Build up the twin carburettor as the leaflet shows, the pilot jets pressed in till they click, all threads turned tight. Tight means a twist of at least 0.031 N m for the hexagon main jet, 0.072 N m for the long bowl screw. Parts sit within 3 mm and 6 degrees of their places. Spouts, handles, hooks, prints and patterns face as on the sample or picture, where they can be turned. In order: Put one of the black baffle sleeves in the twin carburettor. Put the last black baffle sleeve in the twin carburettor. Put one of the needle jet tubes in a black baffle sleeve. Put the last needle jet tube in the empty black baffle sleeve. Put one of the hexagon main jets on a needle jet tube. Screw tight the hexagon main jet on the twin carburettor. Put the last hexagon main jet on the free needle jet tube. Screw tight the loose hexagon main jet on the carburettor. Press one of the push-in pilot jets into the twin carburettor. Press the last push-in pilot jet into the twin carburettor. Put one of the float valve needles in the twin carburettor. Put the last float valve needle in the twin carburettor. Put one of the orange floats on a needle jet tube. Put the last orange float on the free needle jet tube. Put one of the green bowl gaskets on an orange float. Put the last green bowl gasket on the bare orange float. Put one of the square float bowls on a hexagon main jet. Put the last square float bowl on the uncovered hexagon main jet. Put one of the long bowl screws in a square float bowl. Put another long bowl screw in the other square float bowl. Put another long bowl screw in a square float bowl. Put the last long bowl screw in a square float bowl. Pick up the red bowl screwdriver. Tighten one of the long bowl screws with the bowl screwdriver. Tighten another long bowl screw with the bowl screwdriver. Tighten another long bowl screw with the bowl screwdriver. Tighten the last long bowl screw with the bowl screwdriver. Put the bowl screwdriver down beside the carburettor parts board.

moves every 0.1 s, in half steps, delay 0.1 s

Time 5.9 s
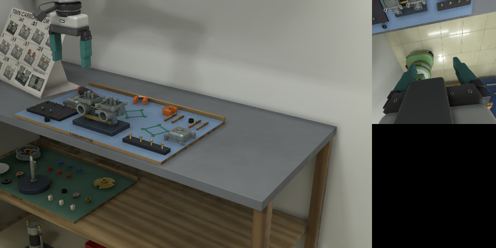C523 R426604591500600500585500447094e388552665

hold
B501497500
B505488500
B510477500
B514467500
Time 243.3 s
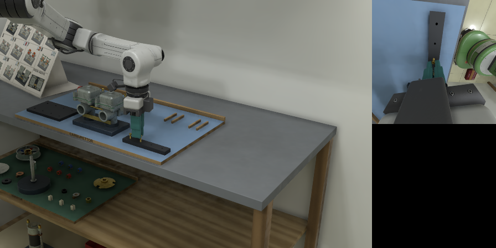C523 R468664612500600500469500405008e407601667

R483420513500494500500
R464412525500484500500
R447416536500478500500
R431430545500472500500
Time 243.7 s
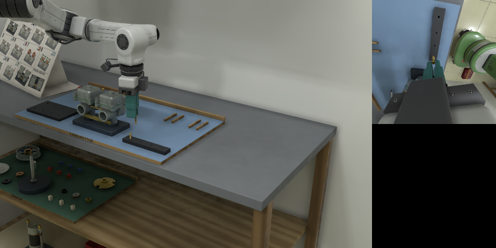C523 R459645618501600500481500402008e399594672

R424442551500468502500e397466515
R419450554500468502500e388458509
R418454556500468500500e382432506
R418464556500466500500e375436494
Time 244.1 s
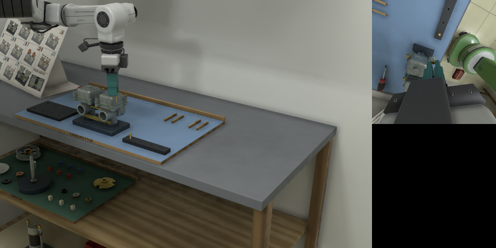C523 R445636628501600500502500400008e376584674

R424478551500468502500
R443504537500476502500
R464526523500486500500
R483528511500494500500
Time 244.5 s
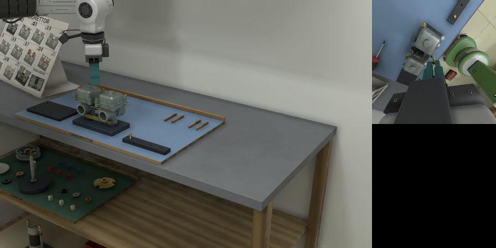C523 R432636636500600500520499402008e356581668

R495518503
R500508500
hold
hold
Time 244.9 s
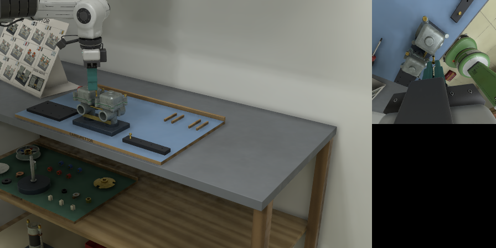C523 R431638637500600500520500402008e355582668

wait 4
R500500500
R502502502
hold
R500502500
R500504500
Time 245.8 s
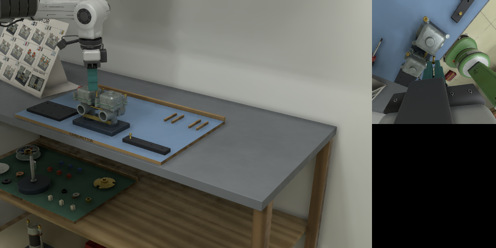C523 R432639637500600500520500402008e355582667

R500508500
R500510500
R500510500
R500510500
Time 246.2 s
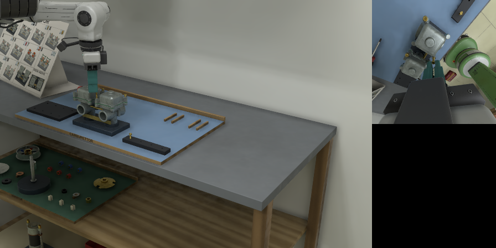C523 R432641637500600500520500402008e354583667

R500510498
R500510498
R500510500
R500510500
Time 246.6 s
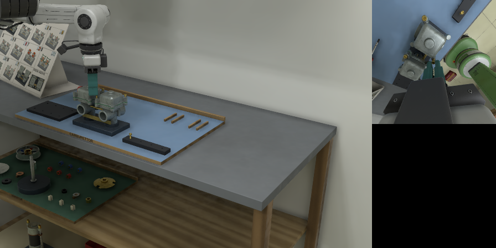C523 R432643637500600500520500402008e354585667

R500510500
R500508500
R500506500
hold
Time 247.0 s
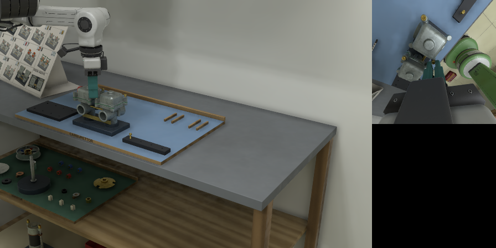C523 R432645637500600500520500402008e354586666

R500502500
R500500500
hold
hold
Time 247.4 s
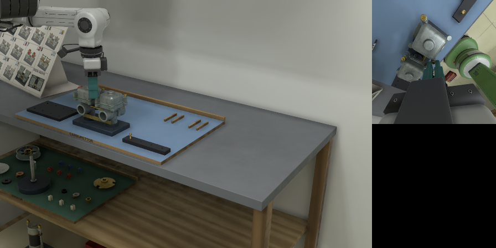C523 R432645637500600499520499402008e354586666

hold
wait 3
R500500502500500500510
R500500502502500500506
hold
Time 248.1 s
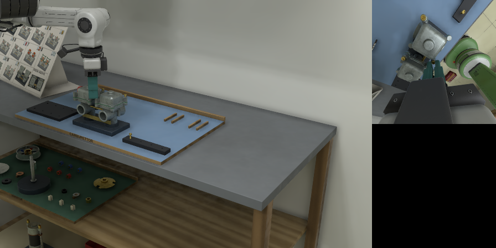C523 R432645637500600499520499402008e354586666

hold
hold
hold
R500496498
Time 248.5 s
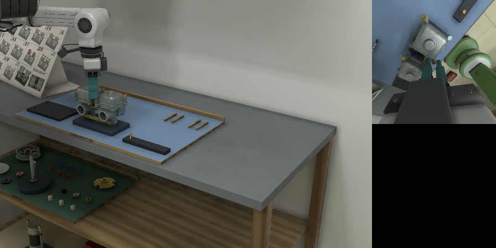C523 R432645637500600500520500402014e354586666

R500484498
R508474493500500500506
R527472479
R551476462
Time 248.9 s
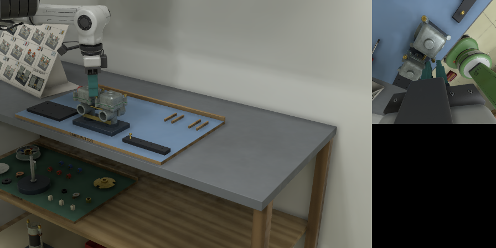C523 R434641635500600500520500402014e358585668

R570488448
R580504439
R582524440e629534509
R576540443e613538496
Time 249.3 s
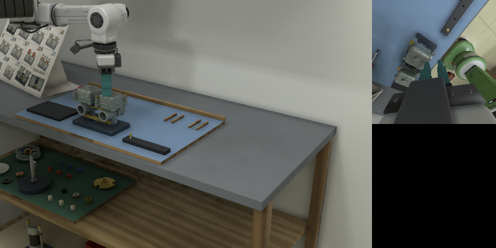C523 R448640625500600500520500402020e384591673

R561562454e581544487
R544578466e547548479
R522578482e516540481
R508564493e497528487
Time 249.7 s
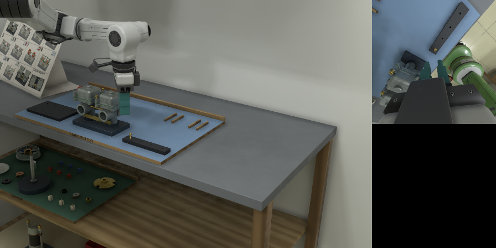C523 R459654616499600500520500402020e397600669

R500540500
R500520500
hold
hold
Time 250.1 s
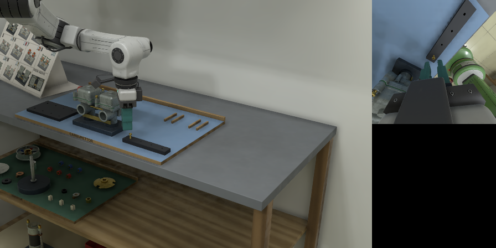C523 R460662616500600500520500402020e396602668

hold
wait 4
R500508500
R500516500
R500522500
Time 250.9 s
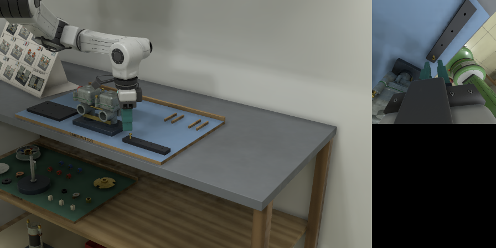C523 R460663616500600500520500402020e395603668

R500522500
R500518500
R498510500
hold
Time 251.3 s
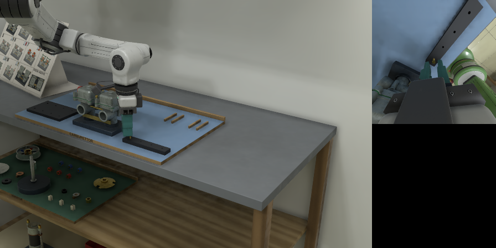C523 R460667616500600500520500402020e395604667

R500500500
R500500500500500500480
hold
hold
hold
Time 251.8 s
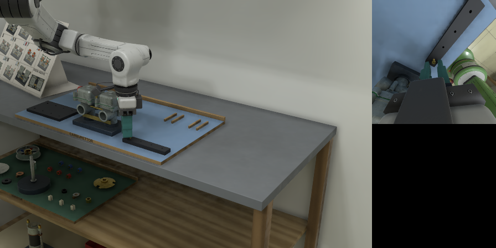C523 R460668616500600500520500402009e395604667

hold
hold
hold
hold
R500486500
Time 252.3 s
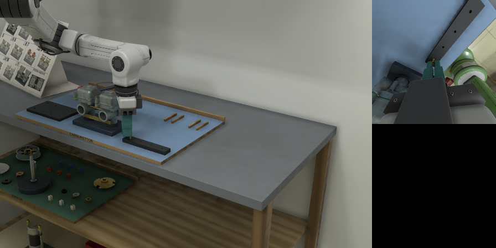C523 R460668616500600500520500402008e395604667

R500468500
R500442500
R498422502
R488408508e504456521
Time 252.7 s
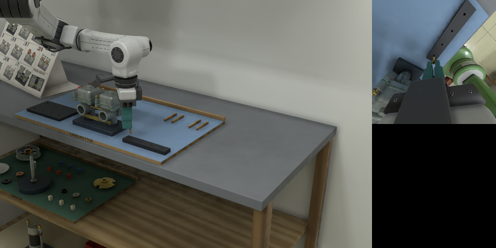C523 R459654616500600500520500402008e396600669

R476404515e489450524
R457416530e456444523
R440434542e427420527
R425454554e394422518
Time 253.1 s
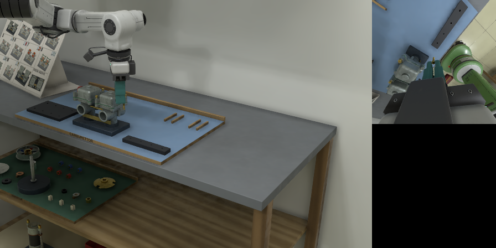C523 R451639622500600500520500402008e388587674

R418468556e371446499
R414476559e361460479
R414480559e360462466
R416482560e364460455
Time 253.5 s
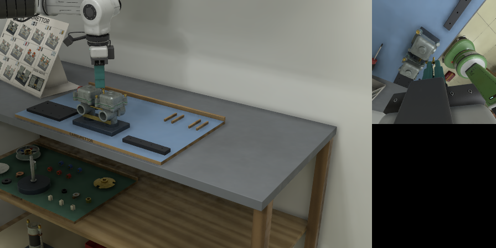C523 R431633636500600500520500402008e359577671

R416484560
R416492558
R423504553e397502427
R444524541
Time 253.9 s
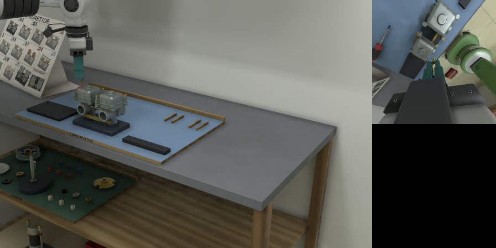C523 R415632648500600500520500402008e334572657

R466538523
R486532509
R495518503
hold
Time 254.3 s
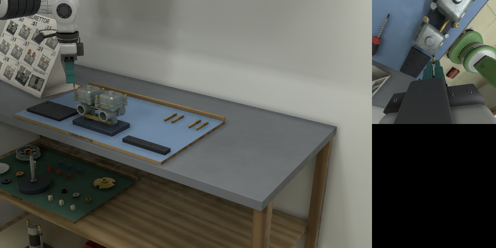C523 R412638650500600500520500402008e329576652

R500502500
hold
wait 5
R500502498
hold
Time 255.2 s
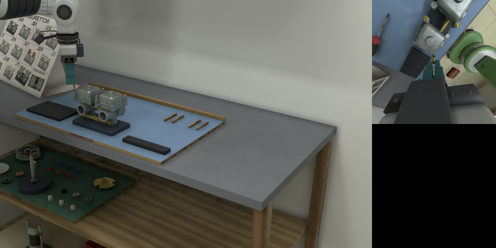C523 R412639650500600500520500402008e329576652

R502504498
R502504500
R500508500
R500510500
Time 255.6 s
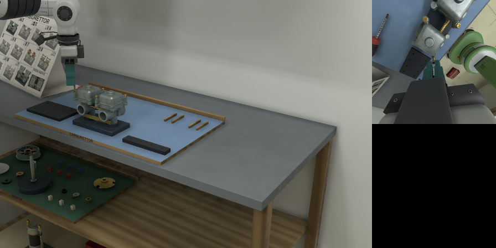C523 R412640650500600500520500402008e329577652

R500510500
R500510500
R500510500
R500510500
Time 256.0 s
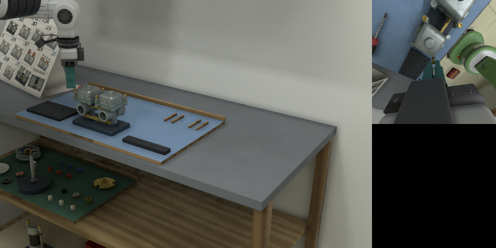C523 R412642650500600500520500402008e329578651

R500510500
R500510500
R500510500
R500508500
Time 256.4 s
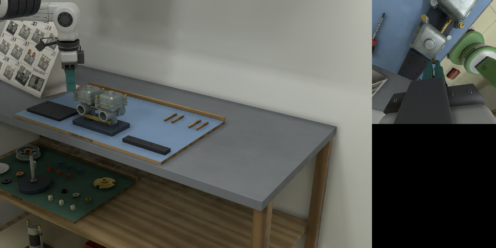C523 R412644650500600500520500402008e329580651

R500506500
hold
R500500500
hold
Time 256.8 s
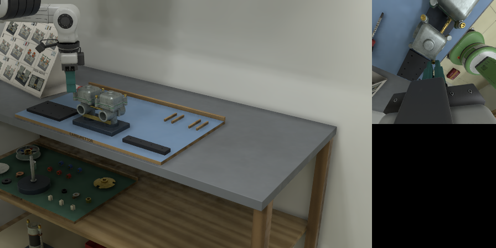C523 R412645650500600500520500402008e329580651

hold
hold
hold
hold
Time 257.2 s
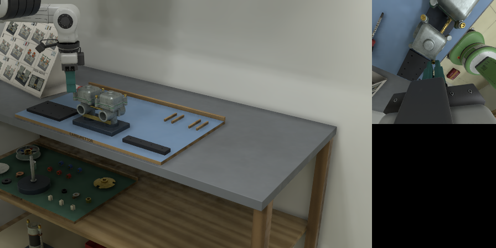C523 R412645650500600500520500402008e329580651

hold
hold
hold
R500500500500500500510
R500500500500500500506
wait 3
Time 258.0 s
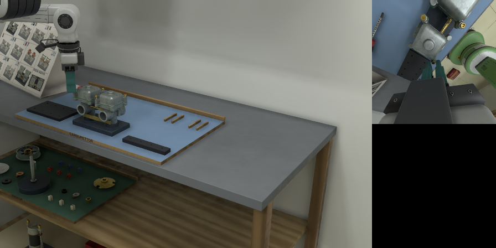C523 R412645650500600500520500402014e329580651

hold
R500492500500498500500
R500480502500496500500
R499474516500486500529
R498478540500466502500
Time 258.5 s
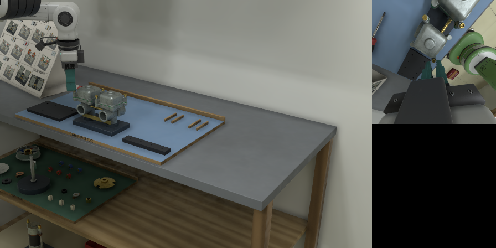C523 R412641652500600500528500404014e329579651

R495490562498444502500
R495506579498428502500
R496518587500420502500
R495526589499418504500e517524508
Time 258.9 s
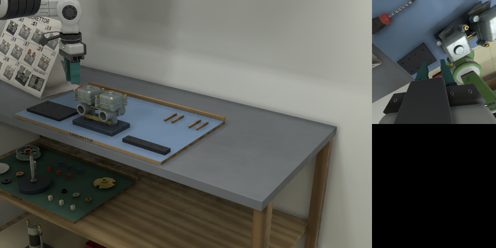C523 R411642666499600498567499426042e330582651

R493526589497418503500e520522510
R496528587498418502500e522524511
R495526589498418502500
R495526589498418502500
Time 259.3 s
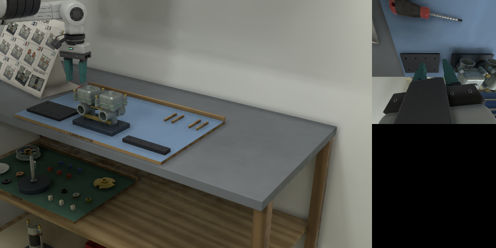C523 R410648685499600495597500477043e335587653

R495526589500418500500
R497528589500418500500e534522515
R497528589498418500500e537518518
R497530589498420500500e539516519
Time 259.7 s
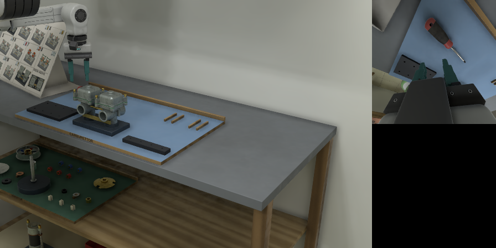C523 R409654704503600493593500537043e343592657

R497530579500428498500e537514518
R499528563500442498500
R499522543500462500500
R499516522502480500500
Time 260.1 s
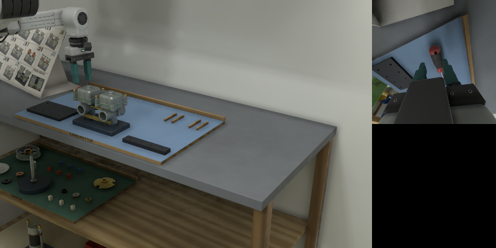C523 R408661718506600493568501574043e350595660

R500510508
hold
hold
hold
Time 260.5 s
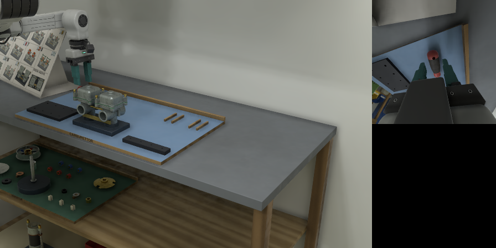C523 R408662719506600494567500574043e350596660

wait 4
R500514500
R498528502
R498540500
R498544500
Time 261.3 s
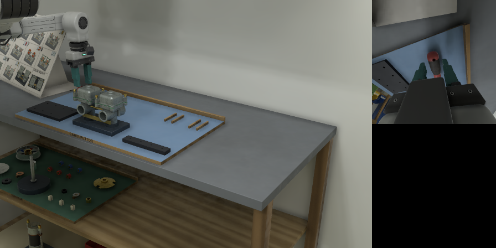C523 R408665719506600494567500574043e351598659

R498536500
R498520500
R500508500
hold
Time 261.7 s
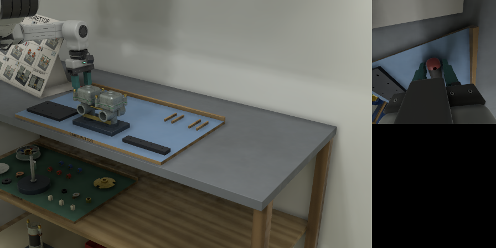C523 R408672719506600494567500574043e353601659

hold
R500498498500498500496
hold
R500500500500500500500
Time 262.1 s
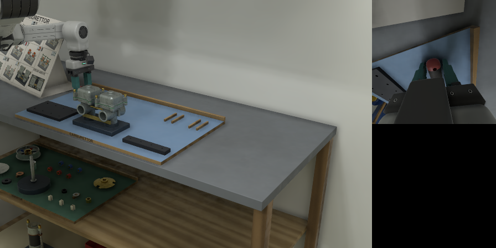C523 R408672719506600494566500575043e353601658

hold
hold
R500498500500500500496
hold
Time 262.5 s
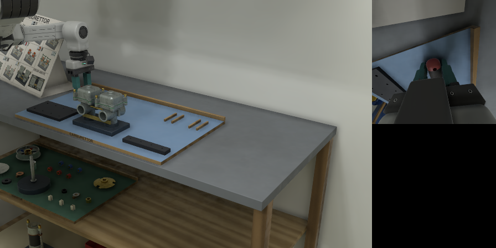C523 R408672719506600494566500575035e353601659

R500498500500500500496
hold
hold
R500500500500500500496
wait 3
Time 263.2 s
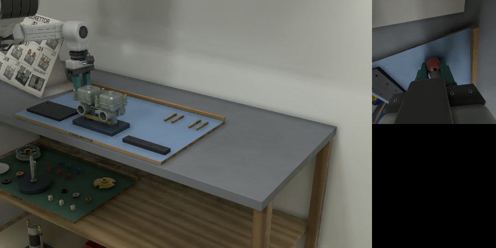C523 R408672719506600494567500575033e353601659

Re506520491
Re512538482
Re515544479
Re518540481
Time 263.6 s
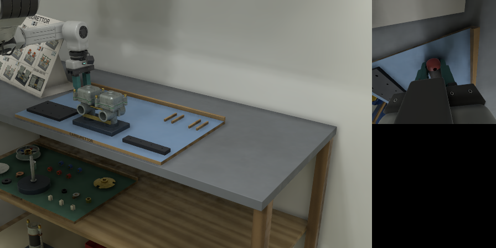C523 R407672719506600494566500575033e355607656

R502498498e520538482
R502494498e517532485
R500482500502500502500e506514493
R495464503507504508500
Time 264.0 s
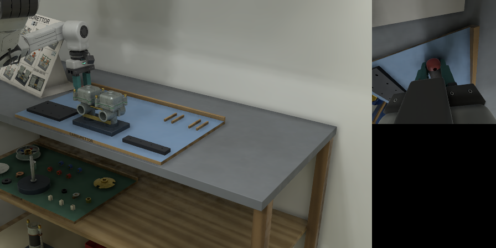C523 R408670719505600495567500574033e358613653

R492434507519508518500
R490410508530512531500
R490396508539516539500e471448520
R491392506544518542500e473440523
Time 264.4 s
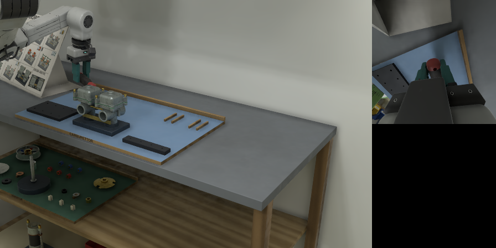C523 R406651721483597520574500567033e353606656

R493396503548518543500e477442522
R498404498550518541500e481446521
R499418494553518540500e484450517
R500432490553518538500e487454514
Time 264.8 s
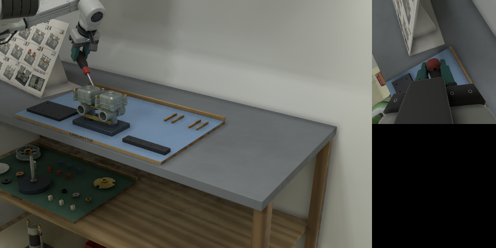C523 R405634720463577552581499558033e349594660

R501450486554518536500e491460512
R502466482556520534500e496466511
R503480476556520532500
R501494476553516528500e504508499
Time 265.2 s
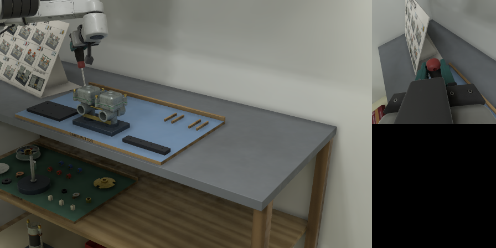C523 R405626716458534585590500544033e347587662

R502510480541512519500e499540484
R501518486526508512500e498542481
R500518492513504507500e501526488
R500514498505502503500
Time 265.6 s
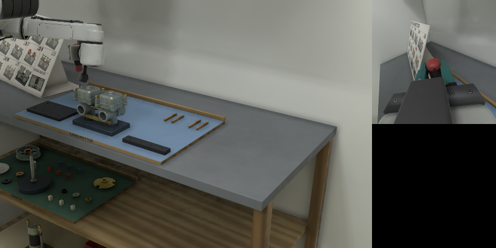C523 R405628714461514591592500540033e347593659

hold
R500512500494500499500
R500512500481500494500
R500514498468500487500
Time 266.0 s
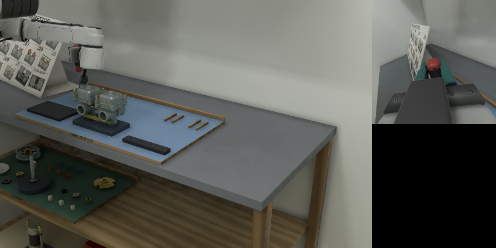C523 R405628714461517591592500539033e347594659

R501516496459500483500
R501516496453500480500
R501514496450500477500e481506484
R503514497450500477500e484504488
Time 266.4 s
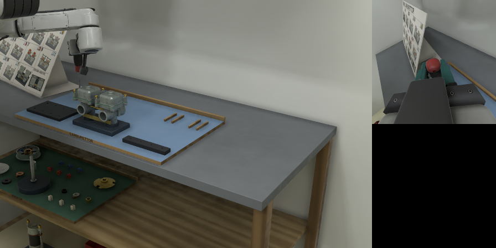C523 R405630713465548580592500540032e343595655

R503510497451500479500
R503508497451500479496
R503508497452500477500
R503506495454502478500
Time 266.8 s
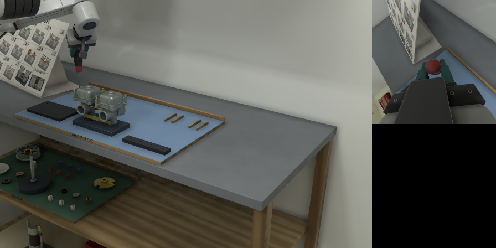C523 R406632712476580555592500540032e342596654

R501506494454502478500e499488504
R503506495451500479500e495464515
R503506495451500479500e496454520
R503506495453500480500e503472515
